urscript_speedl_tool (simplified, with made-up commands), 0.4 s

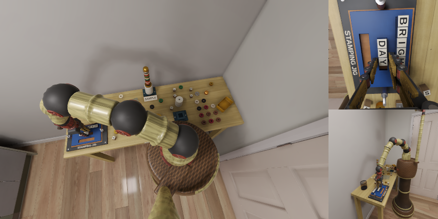R -572 1013 294, 1 100 1, -20 0 98, 29. Camera 1070, 1 90 43, 100 -1 0

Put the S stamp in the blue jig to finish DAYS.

speedl(in_tool([-0.004, 0.005, -0.093, 0.00, 0.00, -0.17]), a=5)
rq_move(200)
